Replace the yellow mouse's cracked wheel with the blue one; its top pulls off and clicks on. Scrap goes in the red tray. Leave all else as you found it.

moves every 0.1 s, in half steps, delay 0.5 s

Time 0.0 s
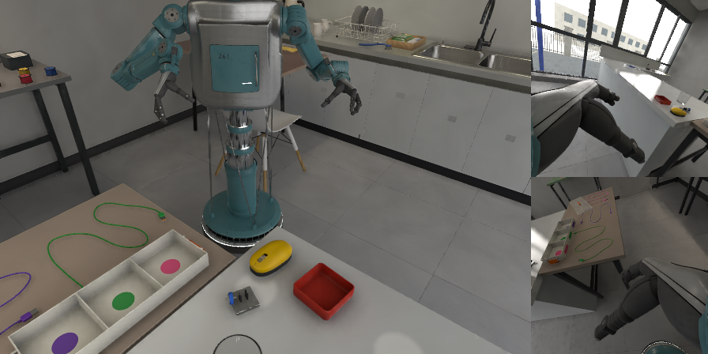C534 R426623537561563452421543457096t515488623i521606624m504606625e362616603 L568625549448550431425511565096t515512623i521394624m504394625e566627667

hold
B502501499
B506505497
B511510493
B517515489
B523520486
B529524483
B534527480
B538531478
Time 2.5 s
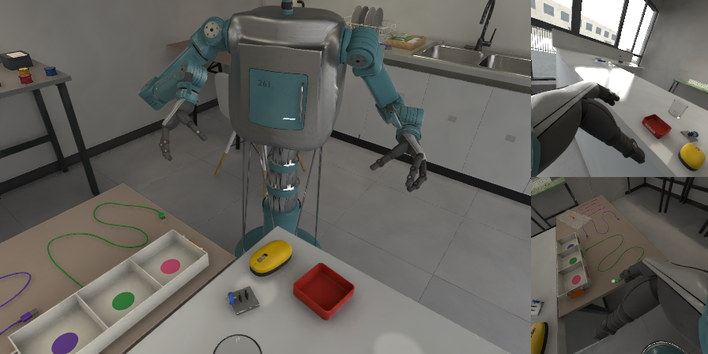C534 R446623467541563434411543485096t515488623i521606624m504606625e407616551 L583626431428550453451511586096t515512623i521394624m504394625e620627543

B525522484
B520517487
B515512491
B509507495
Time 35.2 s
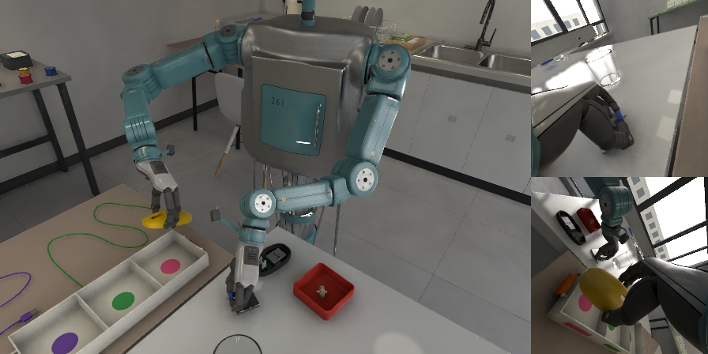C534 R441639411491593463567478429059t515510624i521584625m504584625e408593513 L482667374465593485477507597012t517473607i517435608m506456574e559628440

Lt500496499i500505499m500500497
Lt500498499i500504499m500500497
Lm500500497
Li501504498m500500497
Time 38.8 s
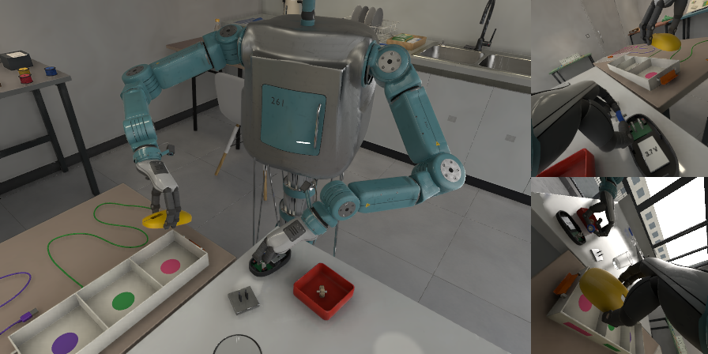C534 R441639411491593463567478429059t514510624i521584625m504584625e408593513 L503657397465592519575516565011t518472606i518436608m507456566e607619429

Rt504532494 L496504504498500500500
L491510511496500498500
L484518520493502495500
L480526522491502493500
L485528516
L495524507498500498500
L500518500
L500512500
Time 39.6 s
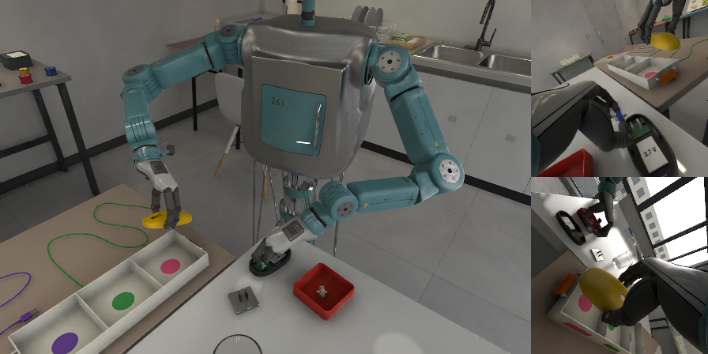C534 R441639411491593463567478429059t516510624i521584625m504584625e408593513 L502658399466592517575516564011t518472606i518436608m507456566e605620429

L500510500
L500508500
L500506500
L500502500
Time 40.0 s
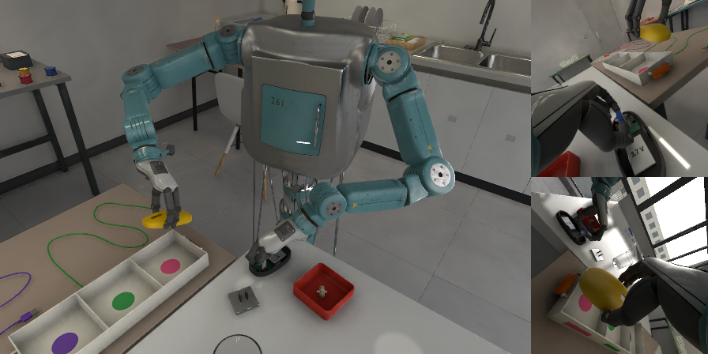C534 R441639411491593463567478429059t516510624i521584625m504584625e408593513 L499664401469594514576516563011t518472606i518436608m507456566e603623431

hold
hold
Lt499499500i500502499
Lt500500499i500501500
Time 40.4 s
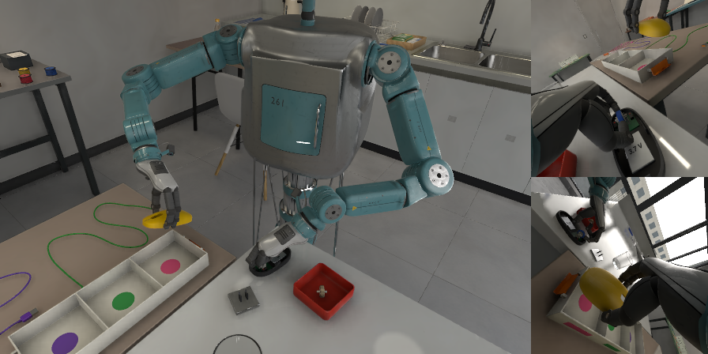C534 R441639411491593463567478429059t516510624i521584625m504584625e408593513 L499666401469594514576516563011t518472606i518436608m507456566e602623432

Lt500501500i500499500
Lt500502500i500498500
Lt500503501i500497500
Lt500503500i500497500
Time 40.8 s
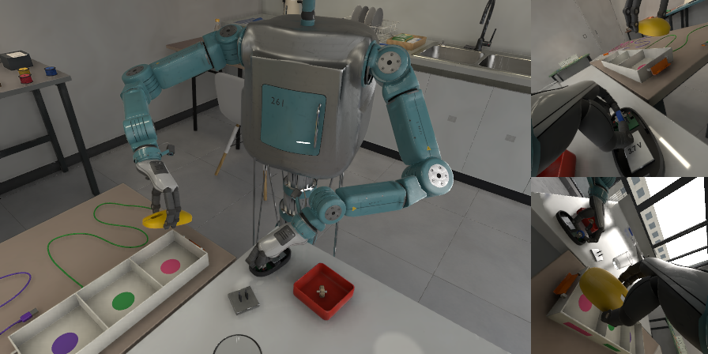C534 R441639411491593463567478429059t516510624i521584625m504584625e408593513 L499666401469594514576516563011t518472606i518436608m507456566e602623432

Lt499504500i499495500m500500503
Rt501532494 Lm500500506
Lm500500506
Lm500500505
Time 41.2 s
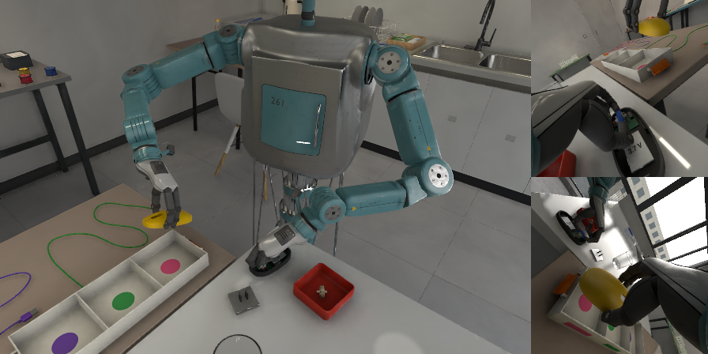C534 R441639411491593463567478429059t516510624i521584625m504584625e408593513 L499666401469594514576516563014t518474607i518434608m507456566e602623432

hold
hold
hold
hold
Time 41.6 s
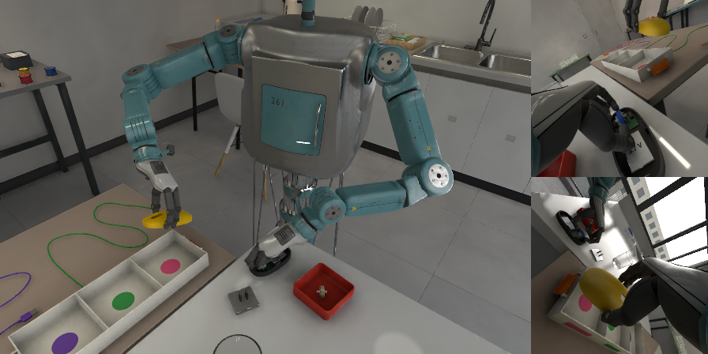C534 R441639411491593463567478429059t515510624i521584625m504584625e408593513 L499666401469594514576516563020t517478607i517429608m507457570e602623432

Lm500500501
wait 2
L500490500
L500476500
L502464504494506499500
L507458507490514499500
L511464511484522500500
L513474513480526498500
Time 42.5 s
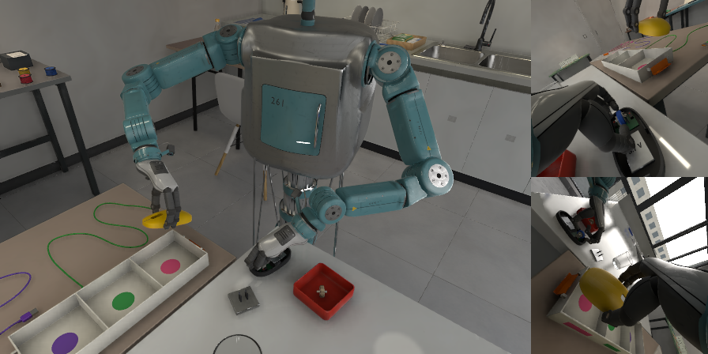C534 R441639411491593463567478429059t515510624i521584625m504584625e408593513 L499666401469594514576516563021t517478607i517428608m507457574e602623432

L513482513480528498500
L513484513480528498500
R504500498 L514488515478530498500
R512500497502500500500 L514490515478530498500
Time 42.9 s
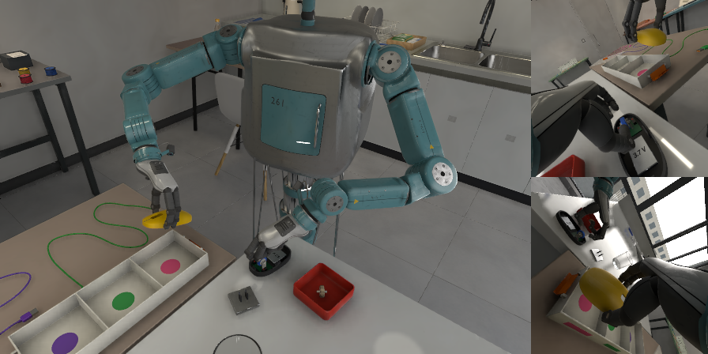C534 R441639411491593463567478429059t515510624i521584625m504584625e408593513 L500658402470595511580519557021t517478607i517428608m507457574e605620429

R522502496504500500500 L515490513480528498500
R531502493506500497500 L514490515480528500500
R543502490510500497500 L513490513478530500500
R555504488512500497500 L513492513478530498500
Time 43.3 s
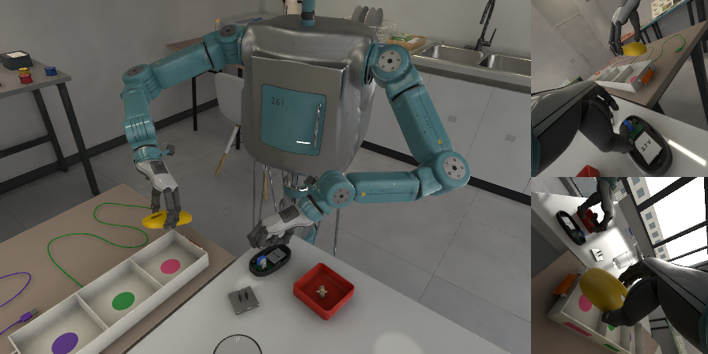C534 R441639411491593463567478429059t515510624i521584625m504584625e408593513 L503654405473596501590525535021t517478607i517428608m507457574e610615427

R563508486512500497500 L513492511480528498500
R567512485514500497500 L511494511480528498500
R569514487516500496500 L509494511480530498500
R569516487514502497500 L509496511478530498500
